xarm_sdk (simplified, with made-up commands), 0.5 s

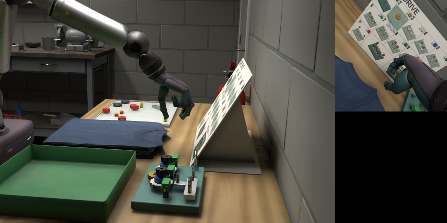R 624 74 119, 1 1 -100, 96 28 1, 33, tips 15 23 124, 24 70 126, 6 71 125, -10 41 66, -21 39 59. Base. Camera 733 -1094 412, -11 97 -24, 99 11 2
arm.set_servo_cartesian([624.2, 73.8, 119.1, 179.4, -0.3, 106.3])
arm.set_gripper_position(290)
arm.move_thumb(15.3, 22.7, 124.4)
arm.move_index(23.6, 70.4, 125.5)
arm.move_middle(6.3, 70.5, 125.4)
arm.move_ring(-9.8, 40.5, 65.9)
arm.move_little(-21.4, 39.1, 59.3)
base.move(0.0, 0.0, 0.0)

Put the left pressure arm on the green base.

arm.set_servo_cartesian([589.7, 245.0, 109.0, 179.7, -0.2, 114.4])
arm.move_thumb(15.4, 22.5, 124.5)
arm.move_index(23.6, 70.3, 125.5)
arm.move_middle(6.4, 70.3, 125.3)
arm.move_ring(-9.8, 40.5, 66.0)
arm.move_little(-20.9, 39.0, 58.6)
